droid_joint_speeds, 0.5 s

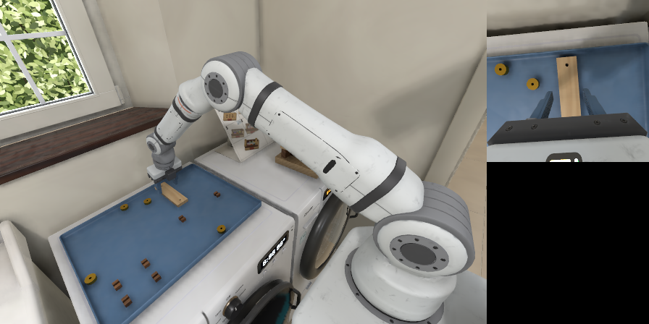R joints -9 56 73 -4 33 10, 781 105 904, 30 1 -95, 3 -100 0, 58. Torso joints 559. Base. Camera 78 351 1424, 61 -57 -54, -71 -70 -7

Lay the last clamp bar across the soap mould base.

[0.01, 0.07, 0.00, 0.00, -0.07, 0.00, 0.47, 0.000, 0.000, 0.000, 0.000]
